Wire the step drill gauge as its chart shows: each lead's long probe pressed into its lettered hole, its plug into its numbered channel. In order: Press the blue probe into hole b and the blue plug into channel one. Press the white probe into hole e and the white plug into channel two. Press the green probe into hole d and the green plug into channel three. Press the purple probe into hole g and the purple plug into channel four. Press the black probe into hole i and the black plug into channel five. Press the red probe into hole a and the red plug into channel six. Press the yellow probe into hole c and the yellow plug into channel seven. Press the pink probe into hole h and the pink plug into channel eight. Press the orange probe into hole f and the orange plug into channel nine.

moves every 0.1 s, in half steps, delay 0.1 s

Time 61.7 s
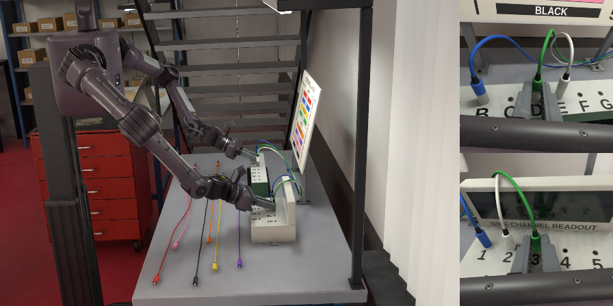C519 R528677631589542516517501402012e431589583 L519669731589542484483499402012e424589790

hold
hold
hold
R496496500 L496498500
R488488497 L486488502
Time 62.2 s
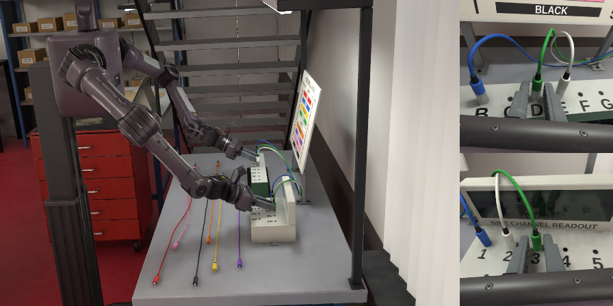C519 R527677631589543517518502402019e431589582 L519670731589542484482499402019e424589789

R473476493 L472476505
R450464484500500502500 L453466509500500504500
R432460471499500508500e469454443 L437462513503500510500e474460541
R429466464495496527500e465434438 L441470513505502526500e477446543
R439472459493494541500e459424440 L451478510509506541500e484436536
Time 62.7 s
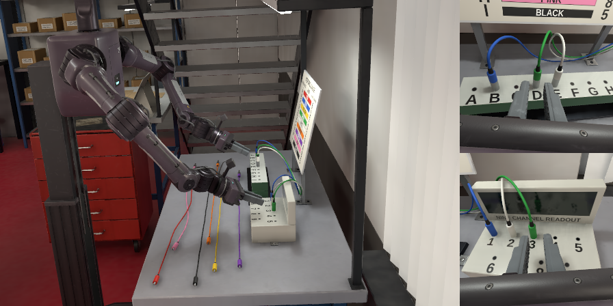C519 R515669626586548516518502402019e426582573 L508663733586548484482500402019e419583797

R451480457489488548500e465430456 L463486508511512547500e495440525
R463490460488478550500e481442474 L475494509514518549500
R469494461486470550500e501456492 L481500510518522550500
R473496461483466548500e521462506 L483502512522526548500
R477498460481464546500 L485504510523530544500
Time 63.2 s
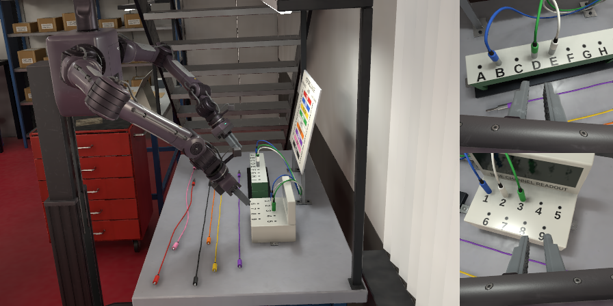C519 R504665615554582521536501407019e418565562 L500660735554582482467502406019e418569802

R479498460478460541500 L487504510526534537500
R481500460476456535500 L489506509528538533500
R483500460475454531500 L491506507529540527500
R487502459477450527500 L491508507529542521500
R491504459476448521500 L491512509528546515500
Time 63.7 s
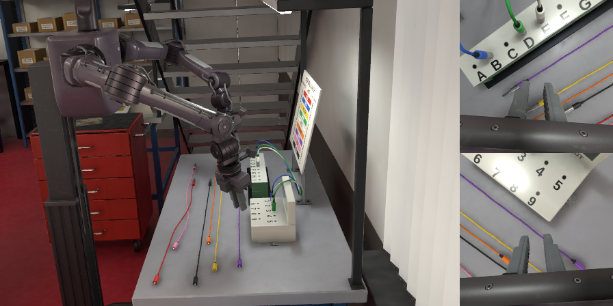C519 R500666604515598515571500429019e428558568 L497662738521597493435509425019e433565792

R491508459476446515500 L493514509525548509500
R491510459477446513500 L495518509525548505500
R493514458477446511500e533508539 L493522509526548501500e530494460
R497518456475446507500e526518533 L495524509528548499500
R497526454470450505500e521530530 L497530510532546498500
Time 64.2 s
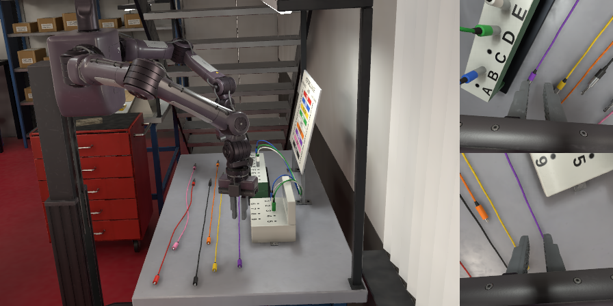C519 R499669592499600496597500474019e439556578 L496668740516598510408518466019e441563783

R497534456464458504500e522536534 L497540512536540498500
R498540462462472502500e523542540 L498546514536528498500
R501542470464486500500e523548548 L496546515534514498500
R500534482472494499500e519546544 L497536512528504497500
R497522492482498498500e512538531 L497524508518500498500
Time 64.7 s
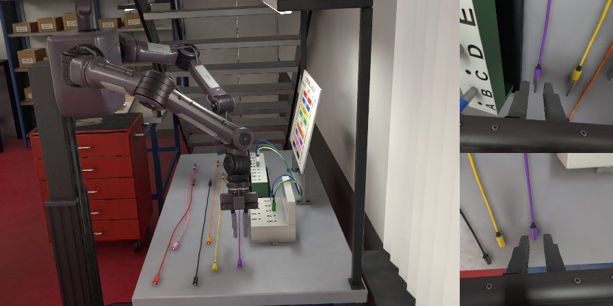C519 R499680581501593464600500503019e444566586 L496680743522591536403524499019e449567768

R496510496490500499500 L496510504510498499500
hold
L496498502500500500500
hold
hold
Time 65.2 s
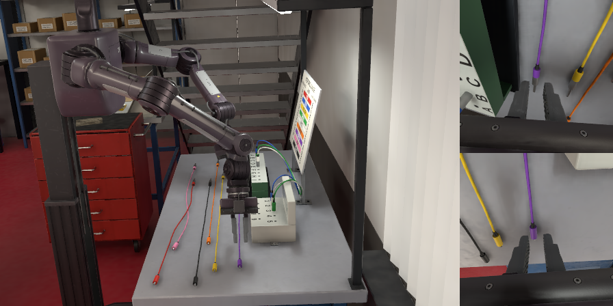C519 R499682580501591458600500503019e445570590 L496682744522588543403524501019e451571762

hold
R495508492500502500500 L501508510
R492518481500504498500 L504518520
R491530473500504498500 L505528528
R492538469498504500500 L508536531
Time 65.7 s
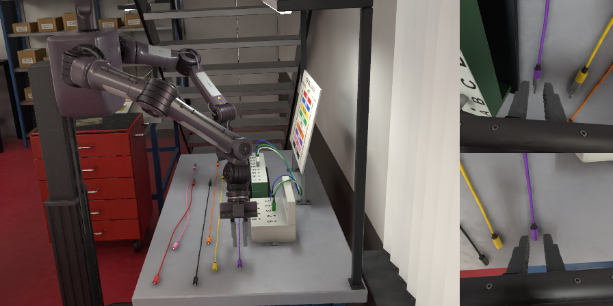C519 R498686577501591458600500501019e444573590 L497686748522588543403524500019e450573762

R493538475e497544523 L509536527
R496532484 L506532519
R495522491 L503522512
R496510496 L501512506
R496502498 L498504502
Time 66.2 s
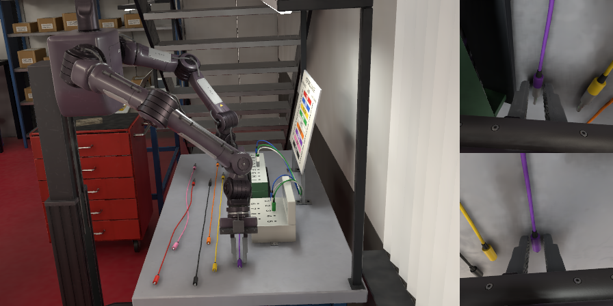C519 R498695572500590457600500500019e443580593 L499693752522588543403524500019e449577761

hold
hold
R496498502500500500481 L498500500498500500481
hold
hold
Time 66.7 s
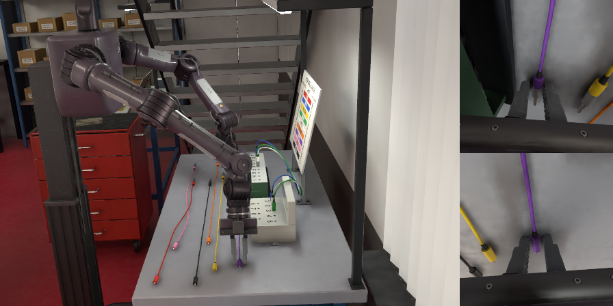C519 R498695572500590457600500500019e443581594 L499694753522588542403524500019e449578761

hold
R498498500
L498498500
hold
hold
R494484505 L494484499
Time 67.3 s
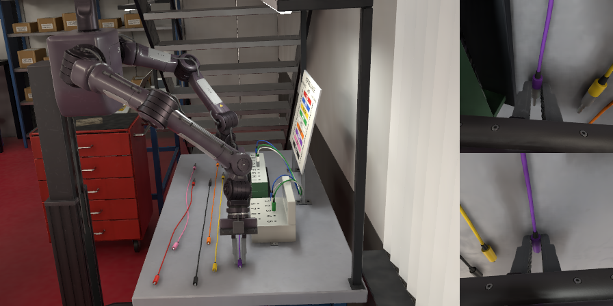C519 R498695572500590457600500500012e444581594 L499694752522588542403524500012e449578761

R491464507502502498500 L489466493
R487434512504502500500 L487438487498498500500
R484408520508506499500 L482414482494496501500
R489384523518516498500 L486390479482484502500e497436543
R495374527528528499500 L491380477470472503500
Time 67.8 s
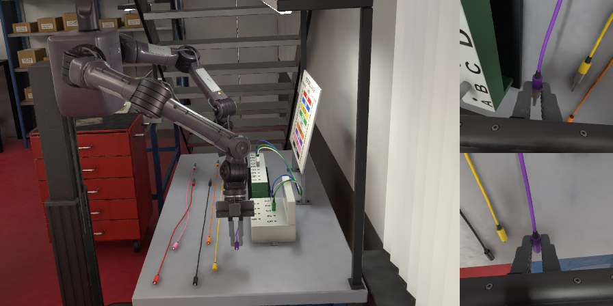C519 R496679576499593462600499496012e441571584 L496678748521590539403524497012e449570767

R501380526536540496500 L502384478464462502500
R507392525537548492500e474460467 L508396479460454501500
R511404523535552490500e475456475 L512408481462450498500
R512414521531554488500e479452478 L512416483465448496500
R514424521525556487500e478464482 L514424482471446495500e488472519
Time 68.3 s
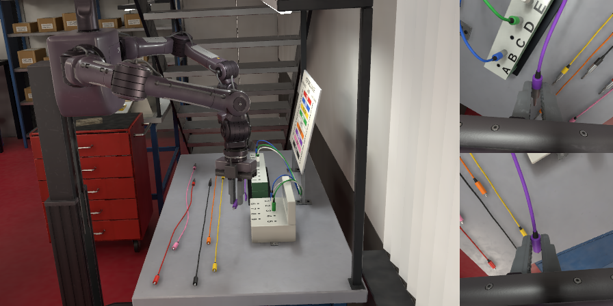C519 R498649582498600495589499455012e432556570 L498649742512599512414516451012e442556782

R512432521519558486500e478472486 L514432482477446495500e495468507
R512438521513560487500e480480486 L514440480481446494500e498478500
R514446521511560487500e483490488 L514446480481446494500e495496507
R517454522511560487500 L514454478483446490500e496504504
R517466528508560483500 L513464474484448486500
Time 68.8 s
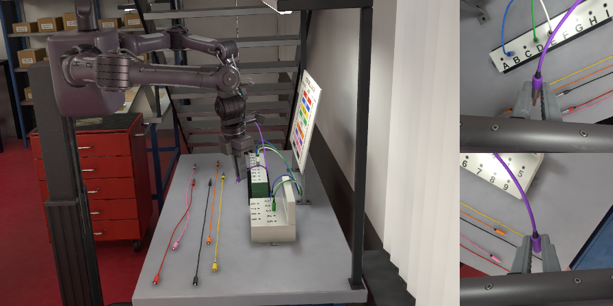C519 R502632587513599507550500414012e424548564 L503632737516599498452506413012e438550787

R521488546509550473500 L514482460485456476500
R527512561510538463500 L514500444484466464500
R530540567512522450500 L511522434484482451500
R526560570512506442500 L506540431486494443500
R521564560510500447500 L503546441488500447500
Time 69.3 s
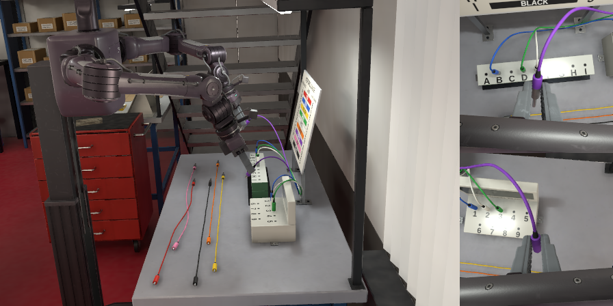C519 R510635602547588508517500401012e416554559 L507632722548587492482502402012e436555790

R520560550509500457500 L503544453491502455500
R519560544506500461500 L505544459492502461500e488554501
R525568541504498463500e522560520 L512552462494500464500e502550486
R533576541504498465500 L518562464494500466500e524538463
R536580534503500472500 L522564467495502470500e532540448
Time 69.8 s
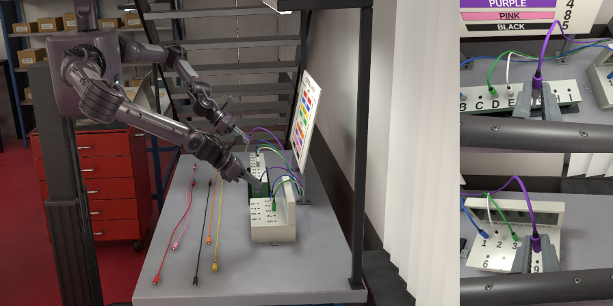C519 R517653615577563514517501401012e414566560 L510645709578562487483500401012e433569790

R537574526500500484500 L530560477498502482500e526542449
R534560518 L531552486
R523538509500498498500 L524536495
R513520505 L512520501
hold
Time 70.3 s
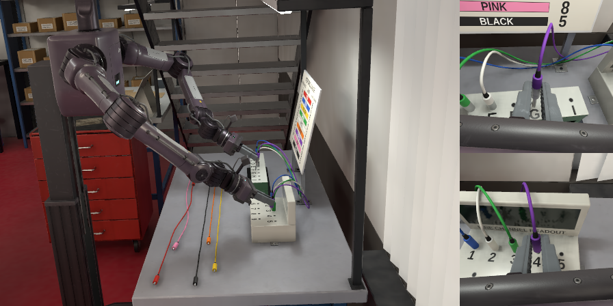C519 R526669621583554515517501401012e425581571 L518660704584553485482500402012e440578779

hold
hold
hold
hold
hold
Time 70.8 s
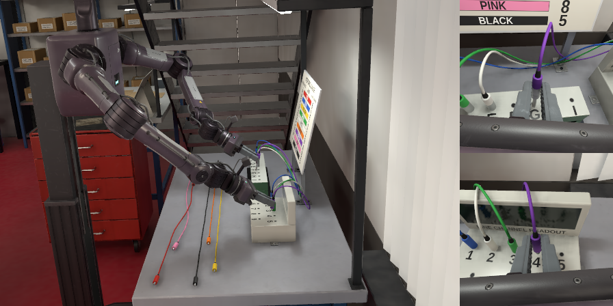C519 R526670621583554515517501402012e425581572 L518660704584553485482501402012e440579779

R498498502 L498500502
R498498502
R498498502
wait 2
R500504502501500490500 L498498500498500486500
R504512502502500482500 L498498500495500474500
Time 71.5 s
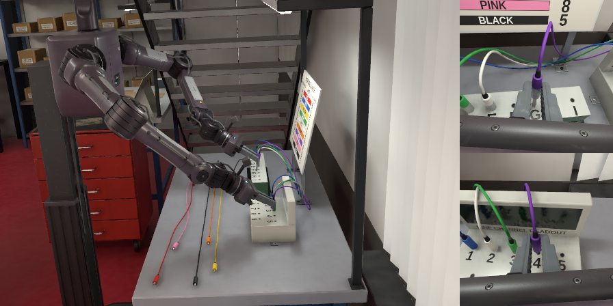C519 R527669621584553515517500402012e425581572 L518660704584551485482501402012e440579779

R502516502502500482500 L498502502493498477500
R500512502500500486500 L498506502494498483500
R498512502501500492500 L496510500497500490500e498526484
R498512502 L496512500e493524493
R496510500 L496510502
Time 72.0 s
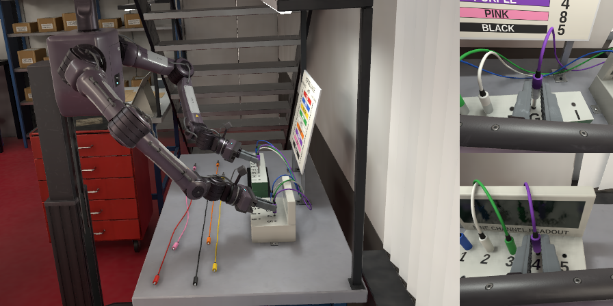C519 R528674621589542516518500402012e426588576 L518662704592537484483500401012e441584773

R498506502 L496508502
R498506502
hold
hold
R498512502 L500512500
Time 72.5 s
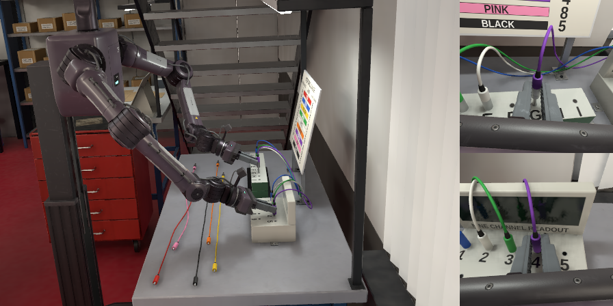C519 R528675621590541516517500401012e426589577 L518664704592537484483500401012e440586773

R498518502 L500526500502500500500
R498522502 L498532500
R498530502 L498538502e485534490
R498534502498500504500 L498544502
R498534502 L496550502
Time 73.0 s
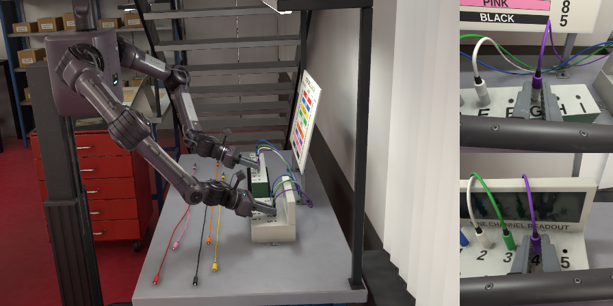C519 R528677621591539516517500401012e426592579 L518668704592535484483500401012e439590770

R498536502 L498538502
R498534502 L498534502
R498528502 L498524502
R498520502e506492495 L498514502
R498512502e505488493 L498508502
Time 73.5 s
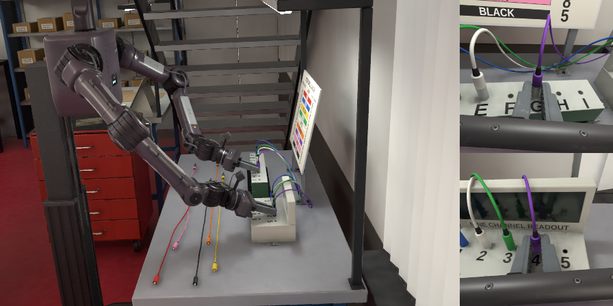C519 R528677621591539515516500401012e427592580 L518670704593534484483500401012e438593769

R498508502e504490496 L498502502
hold
hold
R496502502 L498500502
R496498502 L498498502
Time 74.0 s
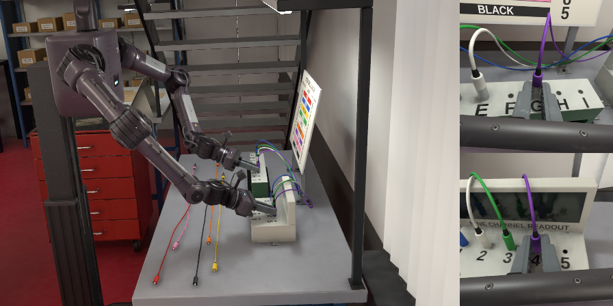C519 R528677621590541515517500401012e427591579 L518670704592537484483500401012e438592770

R496496502 L498496502
R496492502 L498494502
hold
hold
R496496502 L498498502
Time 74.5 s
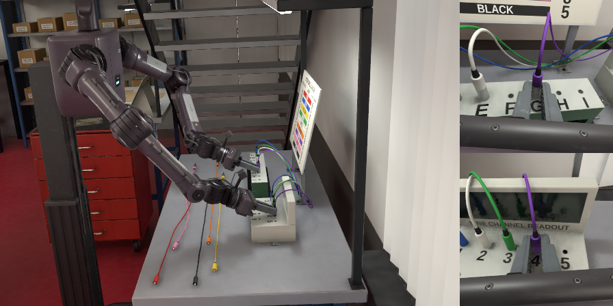C519 R528677621589542515517500401012e426590578 L518670704591538484483501401012e438591771

R496500502500500498510 L498502502500500498510
R496500502500500498507 L498502502500500498507
hold
hold
hold
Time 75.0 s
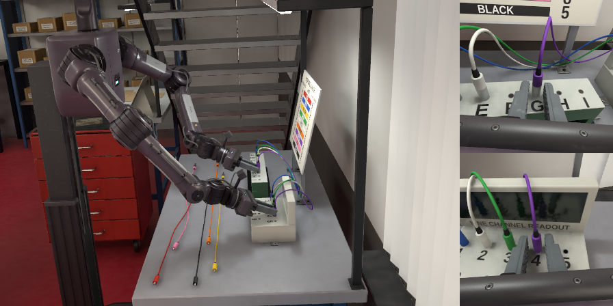C519 R528677621590541515517500401019e427590578 L518671704592537484483501401022e438592770

R498500500
R496498500 L494498501
R486488500 L484488504
R471476493 L473478507
R448464482500500504500 L451470510500500504500e497478528
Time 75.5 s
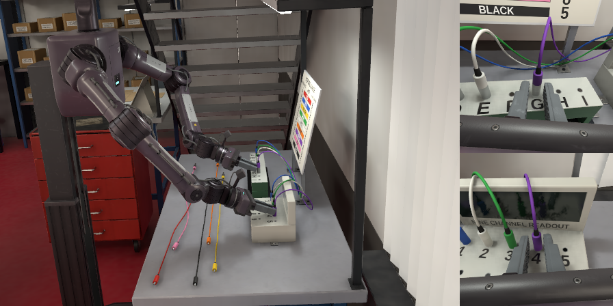C519 R526675621590542515517500401019e426590577 L516669705592537484483501401019e437591771

R430460472499500508500 L433468514501500508500e485478544
R425466460497498523500 L431474514505502524500e469478562
R427474456494496537500 L437480511506504540500
R437478457491490541500 L449484508509510541500
R451488461491484541500 L463492508511518541500
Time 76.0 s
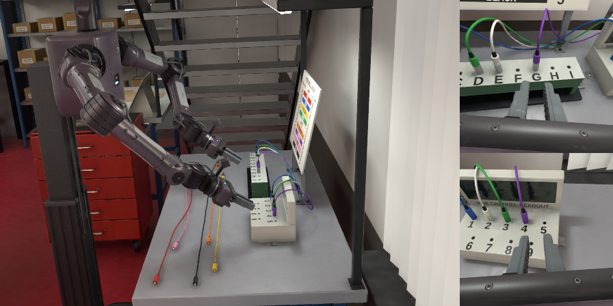C519 R507667611579560515519500402019e414575562 L500662707581557484480500402019e431584786

R461492462491482541500 L471498507511524541500
R461496462487476542500 L471502509515530543500e505472509
R459496458485470544500 L469504510519536544500e523470493
R459496454483466542500 L471502511521540542500e534470480
R461498456482464538500 L471504509522542538500e541474469
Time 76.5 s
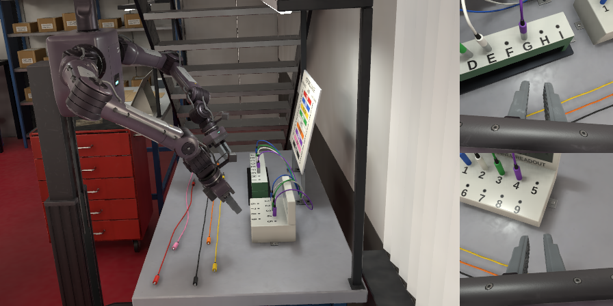C519 R496665599546587520542499409019e408563556 L491662709547585476453501412019e429576792

R463500458480462534500 L475504509524544534500e546478461
R463502458479460531500e544484517 L475506509525548529500e547482452
R463502456479456527500 L475508509525550523500e543484453
R465502456478456521500 L475508507522552518500e539482453
R463504456480456516500 L473510509522554514500e535484454
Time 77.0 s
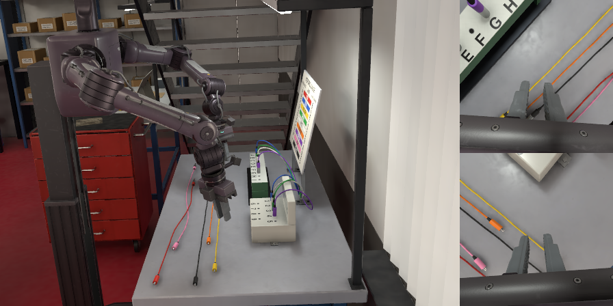C519 R487666587513598513573499432019e415559559 L485664711512598484419501442019e439570783

R463504456481454514500 L475510509521556510500e531488454
R461508456481452512500 L475514509523556507500e529490452
R463512456479452508500 L475516509523556505500e530488446
R463516454477454507500 L475520509525554503500e526492447
R462520452475456507500e500508500 L477524511526552499500e524498443
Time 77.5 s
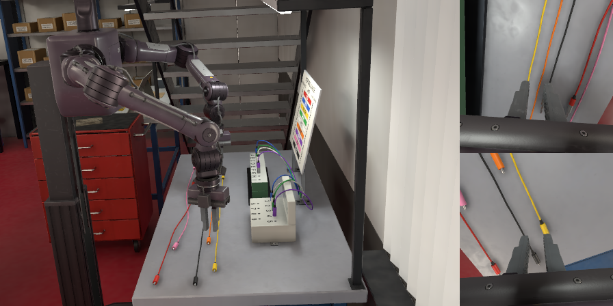C519 R477669574499600496596499471019e418557561 L478668713500600503400500493019e448566771

R462528452470460505500e498518500 L477532511530548497500
R465534454466466504500 L477538513534540494500
R474538463466480502500 L483542514535524492500
R483538472468492500500e528530519 L492542515533508490500
R490528485476498499500e524534519 L497532510523502491500
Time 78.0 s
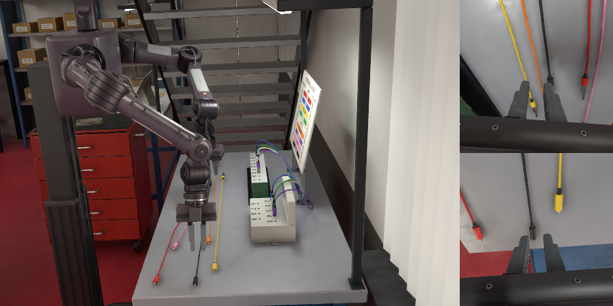C519 R468679560500593464600500501019e420562562 L473680716510593535404500528019e453571749

R495518494484500500500 L497518506513500494500
L497506506
hold
L496498502500500500500
hold
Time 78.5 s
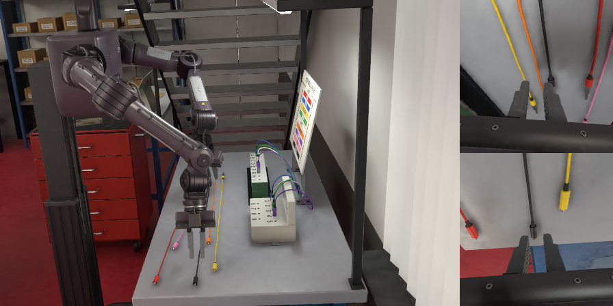C519 R468682560501590457600500501019e422565564 L473682717512590541404500528019e453574744

R498500500 L498500502
R498504496 L495504513500498500500
R495508492 L489508527500492500500
R492514487500502500500 L482514540498480500500
R490522481500504500500 L481520546498470500500
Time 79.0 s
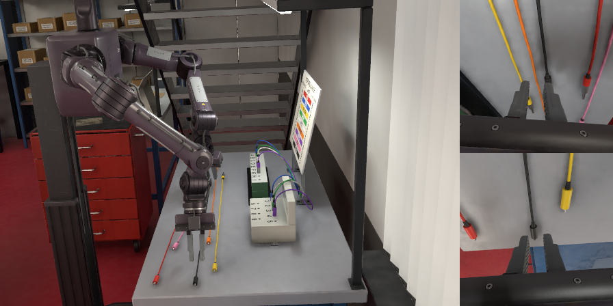C519 R467684557500591458600500500019e421566564 L471684722509591542402500521019e453575748

R492528479 L485526546500468500500
R496532478500502500500 L488530540500472500500
R496532480 L491532529500484502500
R496528486 L496530521
R497520492 L497522512
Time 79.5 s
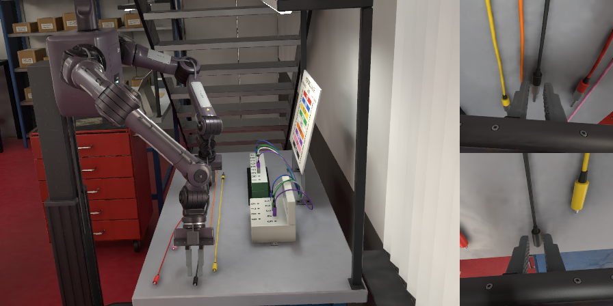C519 R467693552499591458600500499019e423571566 L469693731500590543400499501019e450580752

R496512496 L497512508500500498500
R498504500
hold
hold
R498498502500500500481 L500500500500500500481
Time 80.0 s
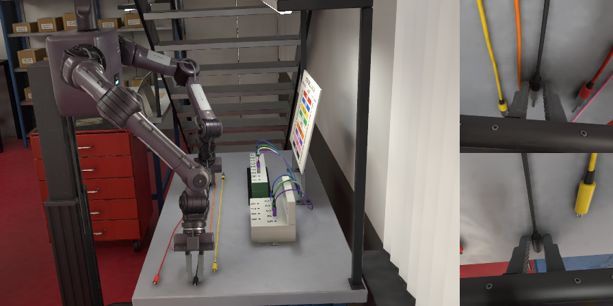C519 R466695551499591458600500499019e423572567 L468695732500591543400500501019e450581752

hold
hold
hold
hold
hold
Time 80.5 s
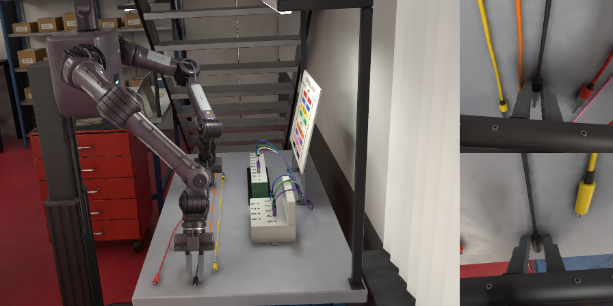C519 R466695551499591458600500499019e423572566 L469695731500590543400500501012e450581752

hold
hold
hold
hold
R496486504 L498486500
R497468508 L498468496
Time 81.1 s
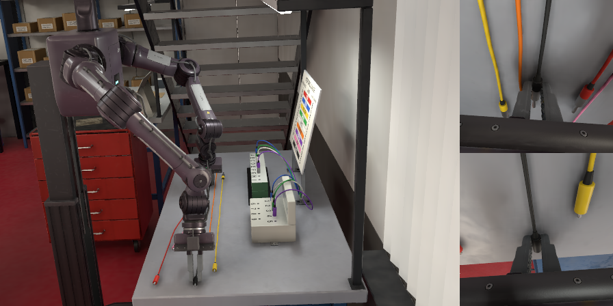C519 R466695551499591458600500499012e423572566 L469695731500590543400500501012e450581752

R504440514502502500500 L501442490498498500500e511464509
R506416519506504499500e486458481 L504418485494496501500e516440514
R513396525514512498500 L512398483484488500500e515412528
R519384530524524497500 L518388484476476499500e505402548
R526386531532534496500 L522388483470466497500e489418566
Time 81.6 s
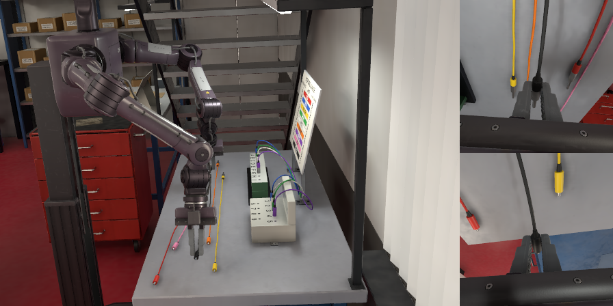C519 R469674556498594465600499492013e418562561 L471674727498594535400501494012e453567757

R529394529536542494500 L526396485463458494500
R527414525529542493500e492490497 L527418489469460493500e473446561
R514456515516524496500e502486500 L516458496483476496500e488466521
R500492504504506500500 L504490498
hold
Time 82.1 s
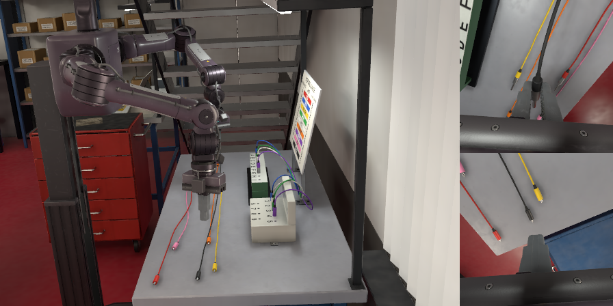C519 R475653562496599489593500463000e411555557 L477653724496599511406500465012e447550774

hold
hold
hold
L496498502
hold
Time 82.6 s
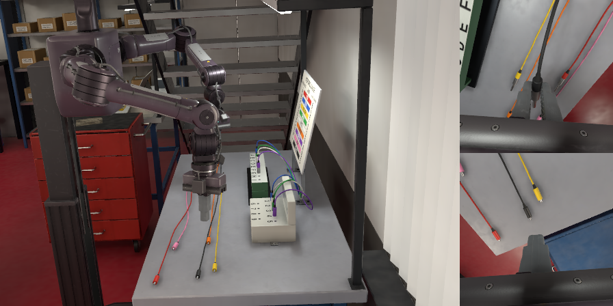C519 R475653562496599489593500464000e411555557 L477653724496599511406500465012e447550774

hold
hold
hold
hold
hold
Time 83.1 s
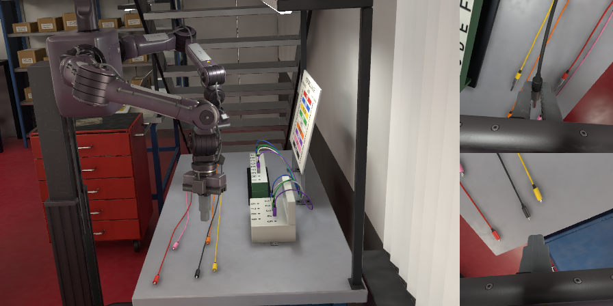C519 R475653561496599489593500464000e411555557 L477653724496599511406500465012e447550774

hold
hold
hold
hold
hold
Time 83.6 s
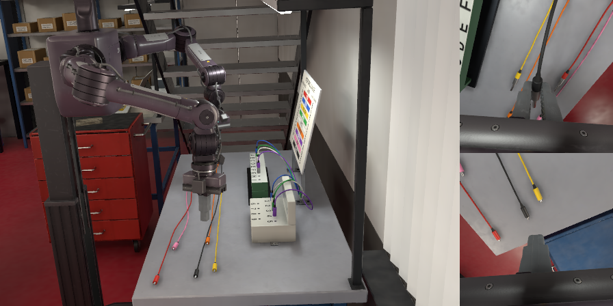C519 R475653561496599489593500464000e411555557 L477653724496599511406500465012e447550774

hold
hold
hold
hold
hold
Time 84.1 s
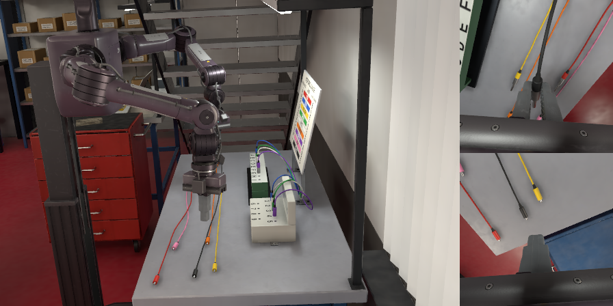C519 R475653561496599489593500464000e411555557 L477653724496599511406500465012e447550774

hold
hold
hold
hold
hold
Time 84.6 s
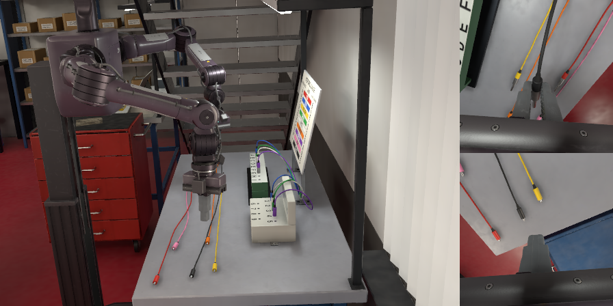C519 R475653561496599489593500464000e411555557 L477653724496599511406500465012e447550774

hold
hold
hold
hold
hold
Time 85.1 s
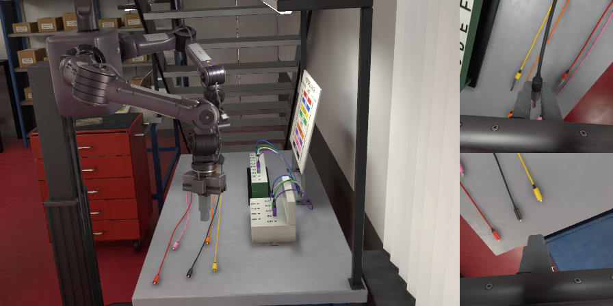C519 R475653561496599489593500464000e411555557 L477653724496599511406500465012e447550774

hold
R494500505494498503519
R491506509488494503500
R486526516483482506500
R478548519477470507500
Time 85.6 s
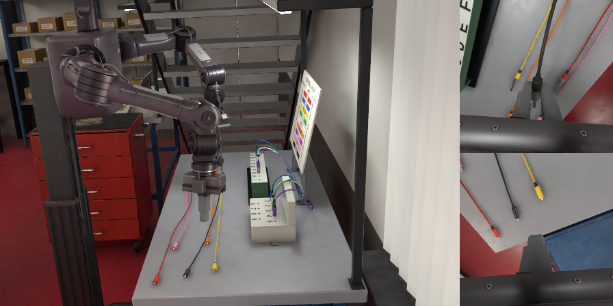C519 R474655562494598483595500467000e413555558 L477653724496599511406500465012e447550774

R473576525474468505500
R467594528474470505500
R470586523480480502500
R476568519486492502500e542532532
R483546514492498501500
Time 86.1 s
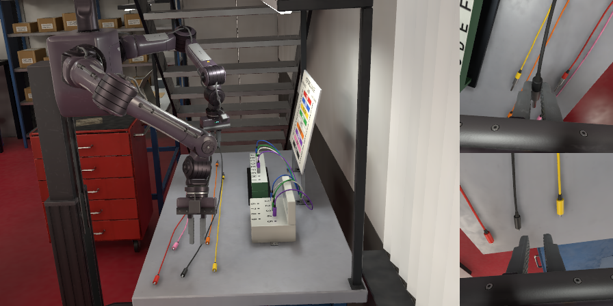C519 R467677568496592461600500491019e422563564 L477653724496599511406500465012e447550774

R491526509496498498500
R493510505498500498500
hold
hold
hold
